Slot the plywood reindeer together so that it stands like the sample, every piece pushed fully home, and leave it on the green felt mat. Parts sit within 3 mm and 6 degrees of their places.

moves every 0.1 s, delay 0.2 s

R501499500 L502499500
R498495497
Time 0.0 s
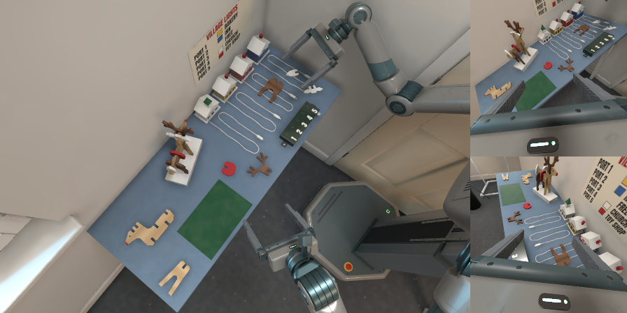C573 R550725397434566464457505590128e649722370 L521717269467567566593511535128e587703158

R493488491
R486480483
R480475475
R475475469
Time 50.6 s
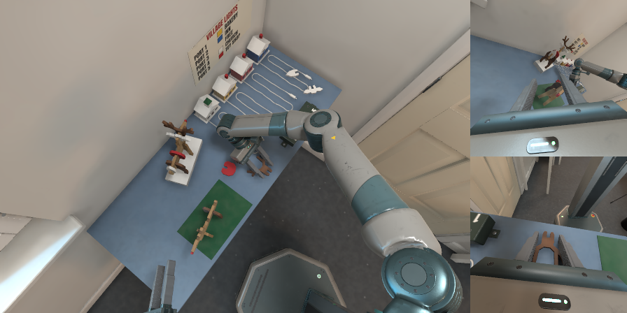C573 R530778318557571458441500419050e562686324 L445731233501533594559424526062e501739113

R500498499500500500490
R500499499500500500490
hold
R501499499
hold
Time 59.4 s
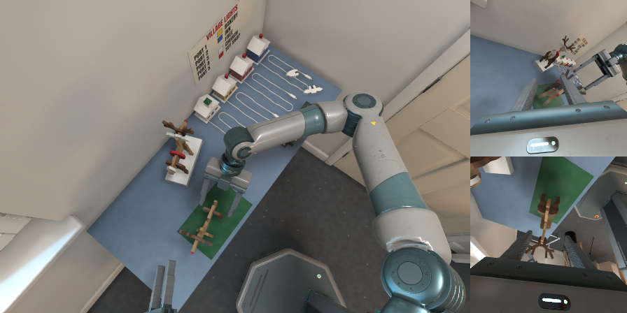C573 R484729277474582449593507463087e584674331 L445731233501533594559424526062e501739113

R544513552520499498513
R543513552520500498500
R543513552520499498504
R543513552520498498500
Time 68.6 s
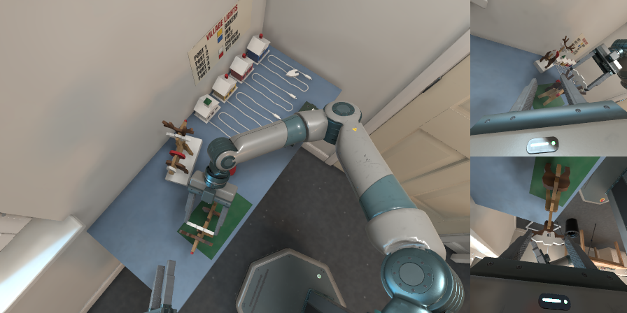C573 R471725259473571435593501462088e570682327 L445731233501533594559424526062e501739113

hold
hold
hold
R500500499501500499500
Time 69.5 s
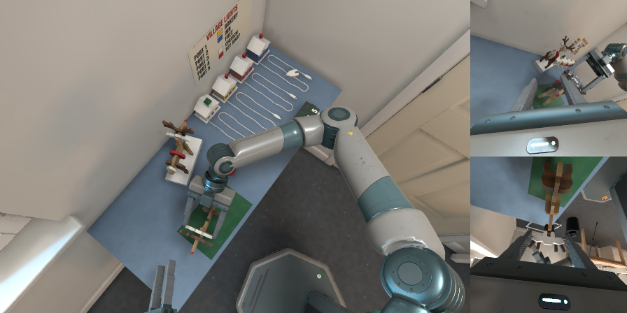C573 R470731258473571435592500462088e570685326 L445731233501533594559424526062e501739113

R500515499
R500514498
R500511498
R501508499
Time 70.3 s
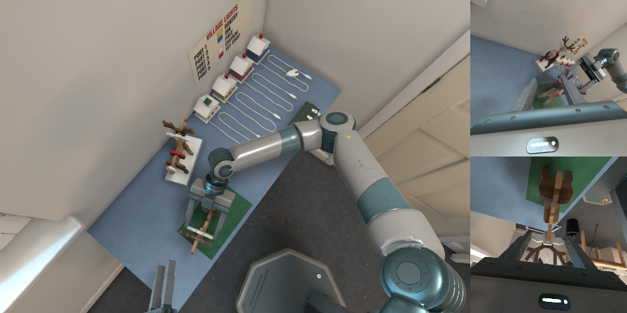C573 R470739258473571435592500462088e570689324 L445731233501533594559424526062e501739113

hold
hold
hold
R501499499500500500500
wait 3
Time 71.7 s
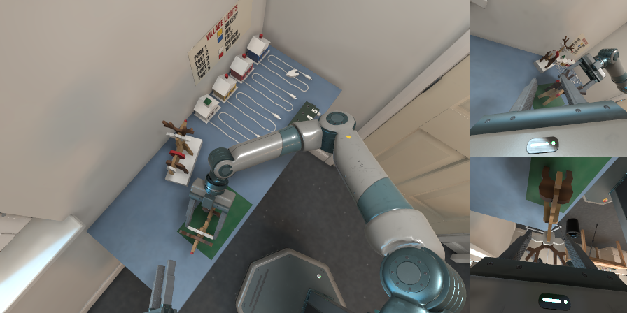C573 R470739258473571435592500462088e570689324 L445731233501533594559424526062e501739113

hold
R501496500
R504488505501500500500
R507478512
R511466521502499501500
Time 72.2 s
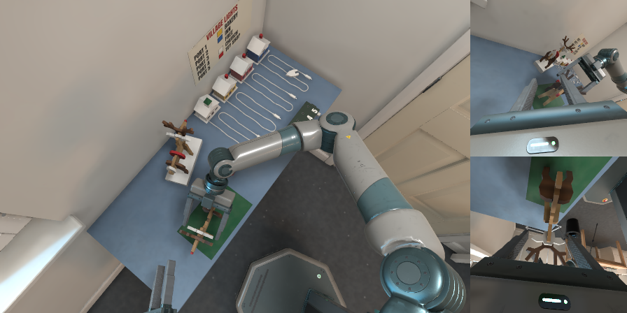C573 R470739258473571435592500462104e570689324 L445731233501533594559424526062e501739113

R514461526505497502495
R515472527510493504500
R515489524514490506491
R515504520517488507500
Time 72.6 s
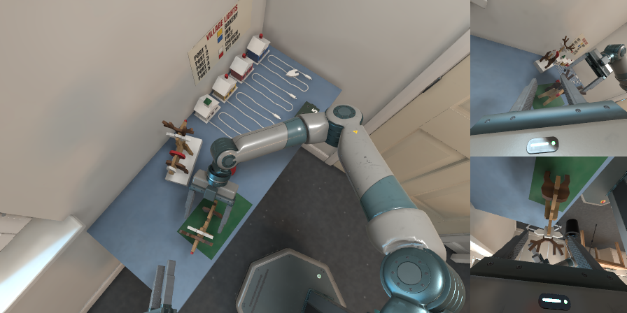C573 R473730264473572436593502463104e574682327 L445731233501533594559424526062e501739113

R514511519519487507496
R514513518519487508500
R513514518519487508496
R513513518519488508500
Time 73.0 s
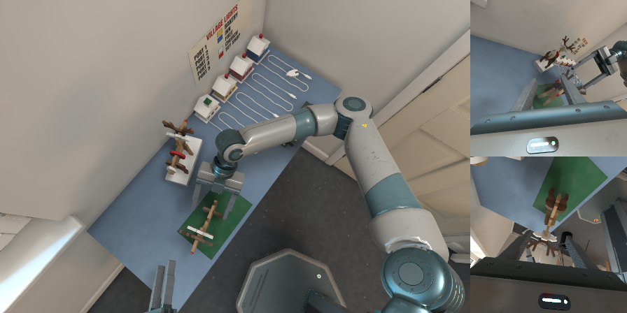C573 R478728272474581447596515476091e577677330 L445731233501533594559424526062e501739113

R512513517519488508497
R512514518519488508500
R512514518519488508500
R511515519519488508500
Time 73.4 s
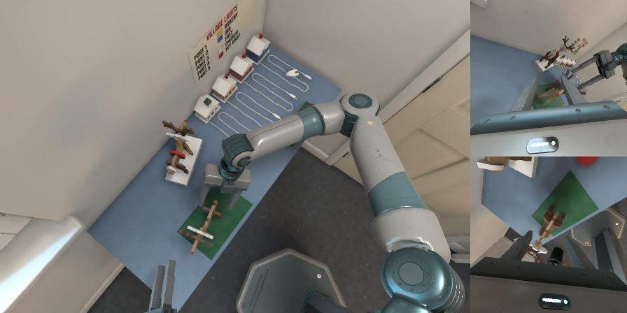C573 R482733279473588462596528495084e581674331 L445731233501533594559424526062e501739113

R511515519520488508500
R511516518520487508500
R510515519520488508500
R510515519519488508500
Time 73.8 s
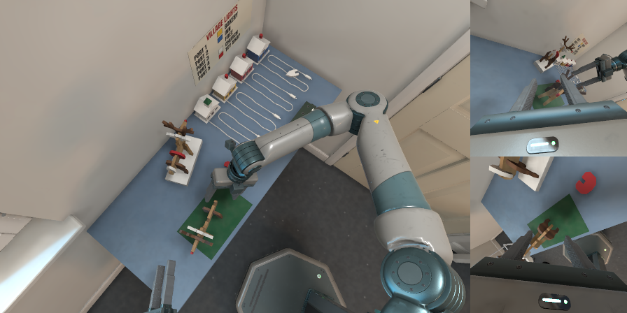C573 R486739286468592478592535516084e586673331 L445731233501533594559424526062e501739113

R510515519519488508500
R510515519519488508500
R510515518519488508500
R509515518519488508500
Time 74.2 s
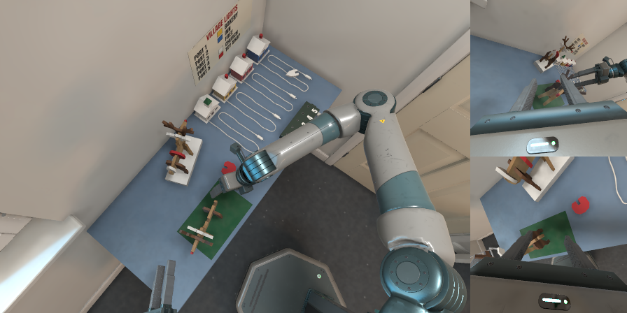C573 R489744293462592494584538538084e591672331 L445731233501533594559424526062e501739113

R509515519519488508500
R509515519519488508500
R508516519520488509500
R509517519520488508500
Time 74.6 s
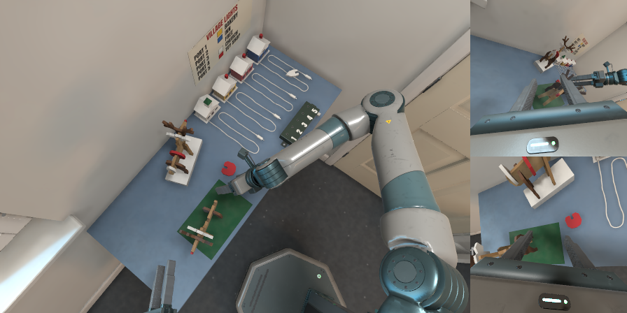C573 R492750299453588508574534558084e597671331 L445731233501533594559424526062e501739113

R508517518520488508500
R508517519519488508500
R508517519519488509500
R508516519519488509500
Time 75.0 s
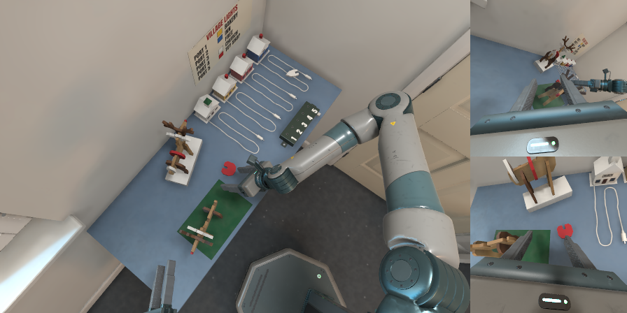C573 R494756306443579520561526575084e603672330 L445731233501533594559424526062e501739113

R508515517519489508500
R507514515517490507500
R506512512515491506500
R505509510512493505500
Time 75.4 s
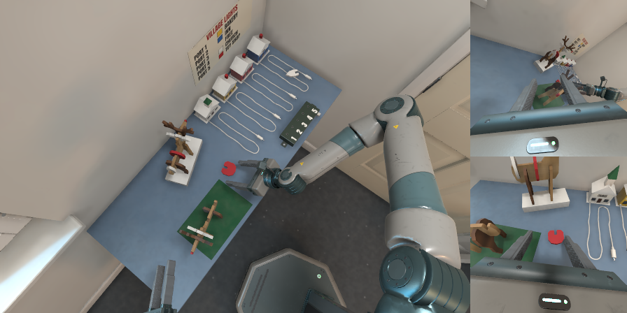C573 R497762313432568527548513587084e608674328 L445731233501533594559424526062e501739113

R504507508510494504500
hold
hold
hold
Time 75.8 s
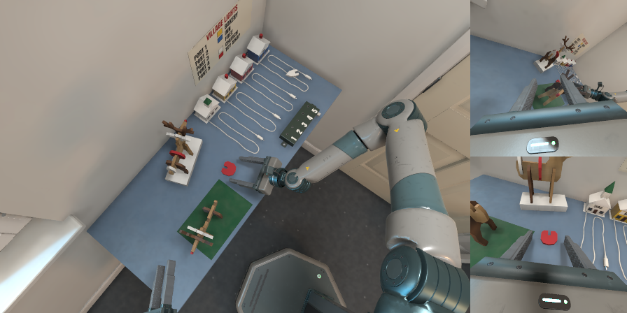C573 R499766317425559530539502592084e611676326 L445731233501533594559424526062e501739113

hold
R494508502500500500495
R488517504500500500492
R484523506
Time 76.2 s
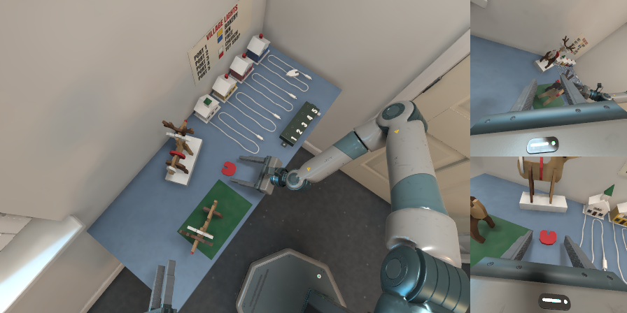C573 R499767318424558531537500593084e611677325 L445731233501533594559424526062e501739113

R484522506501500501500
R487517506
R490513503
R495507502
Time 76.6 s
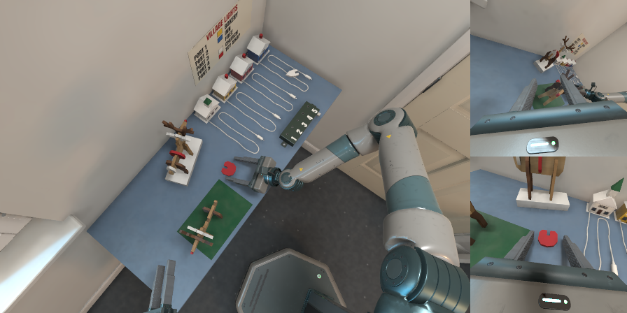C573 R493774320424557531537500593076e608683324 L445731233501533594559424526062e501739113

R498503500500500500497
hold
R500499499500500500460
R500499499500500500460
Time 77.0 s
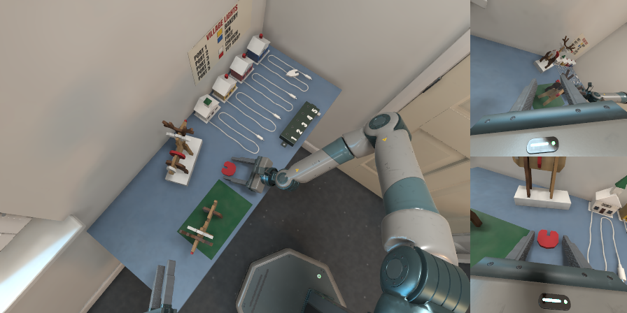C573 R491777321424557531537500593073e606687322 L445731233501533594559424526062e501739113

R500499499500500500490
R501499498500500500490
R501499498500500500490
hold
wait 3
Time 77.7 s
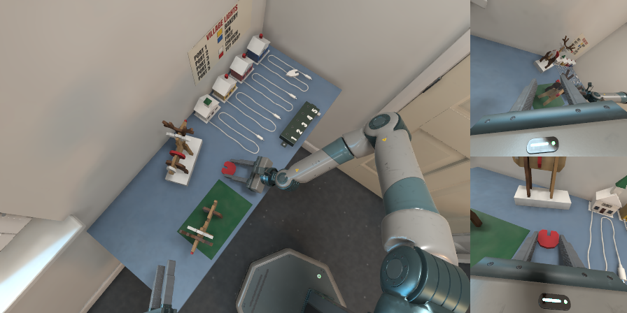C573 R491777321424557531537500593055e606687322 L445731233501533594559424526062e501739113

R501487499
R501474498499500499500
R500460495496503498500
R500454489493506497500
R501456482488509495500
R502460477485511494500
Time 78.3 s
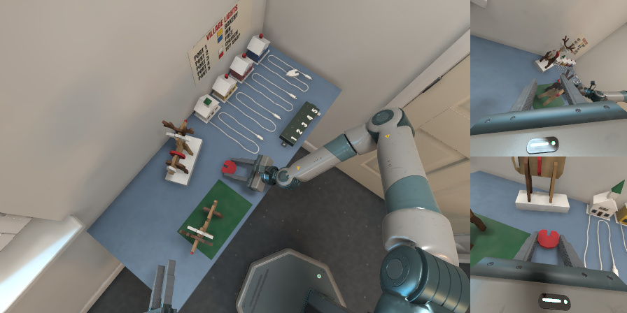C573 R491771321424558531538501592055e607682324 L445731233501533594559424526062e501739113

R503465474483512493500
R503467474483513492500
R503468473482513492500
R503468473482513492500
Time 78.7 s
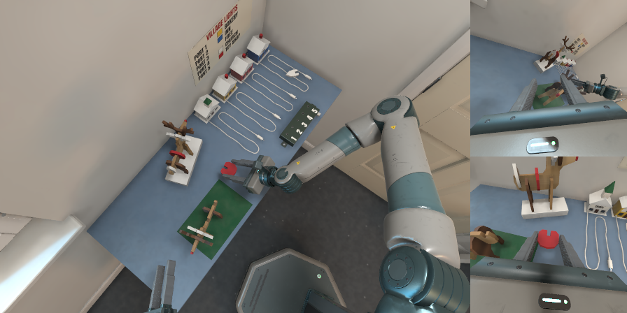C573 R492757314432567529550512586055e606674328 L445731233501533594559424526062e501739113

R503467473482513493500
R503468473483512493500
R501471474483513493500
R499475475483513492500
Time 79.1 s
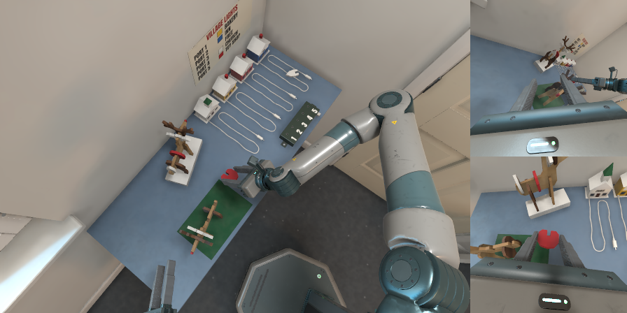C573 R493746306443579524564524573055e602670330 L445731233501533594559424526062e501739113

R497480476482513492500
R496483477482513492500
R495486478482513493500
R494486478483513493500e477503501
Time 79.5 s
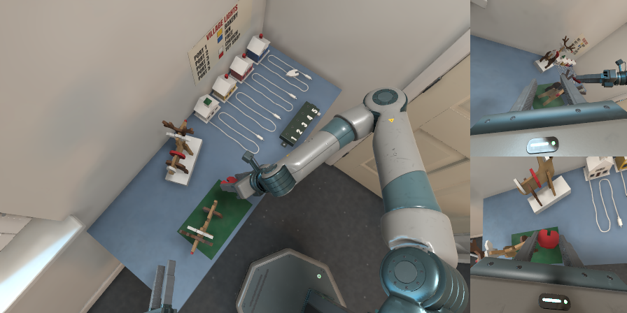C573 R493738297453587515576531556055e596670332 L445731233501533594559424526062e501739113

R495487478483513492500
R494486478483513492500
R494486478483513492500
R494486478483513493500
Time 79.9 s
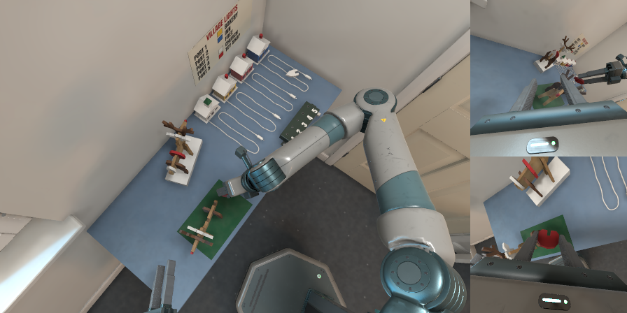C573 R491733290463593503587534537055e589671332 L445731233501533594559424526062e501739113

R493489479483514493500
R491493480483514493500
R488498482482514493500
R486502483482513493500
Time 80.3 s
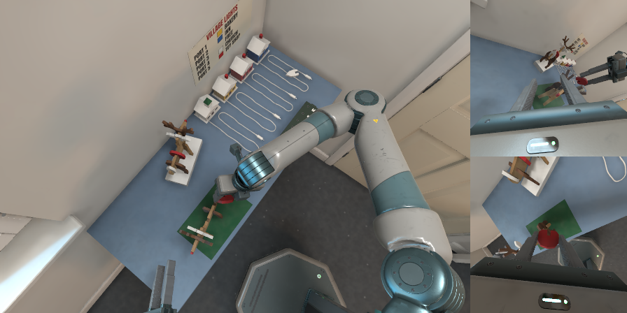C573 R489729283470595489594531516055e583672332 L445731233501533594559424526062e501739113

R485504484483513493500
R486505484483514493500
R485505484483514493500
R485505485483514493500
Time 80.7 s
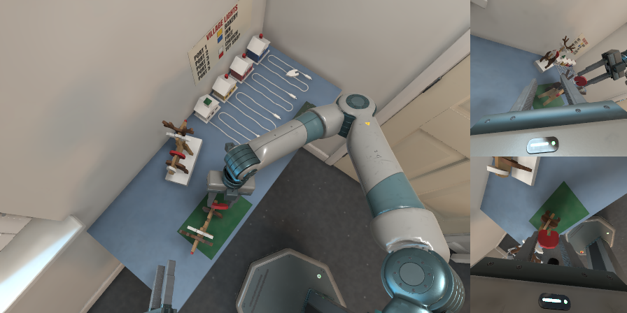C573 R484729278476593473597523494055e577676330 L445731233501533594559424526062e501739113

R484505485484513493500
R485506486484513493500
R487512487486511494500
R490519489489509495500
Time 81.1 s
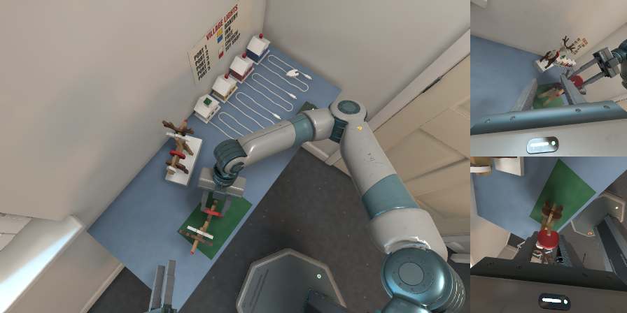C573 R479732273478588458596512475055e573680328 L445731233501533594559424526062e501739113

R494524492493506497500
R496524496496504499500
R499517498
hold
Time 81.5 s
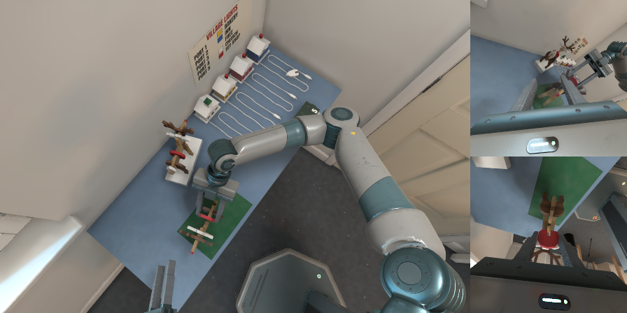C573 R475737269479583448593501463055e571686325 L445731233501533594559424526062e501739113

hold
hold
hold
R501501499
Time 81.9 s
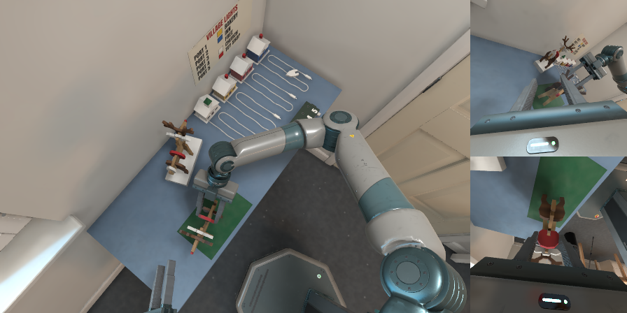C573 R474742269478582447592500461055e572688324 L445731233501533594559424526062e501739113

R502503499500499499500
R502507499
R501510498
R500513499
R500514499
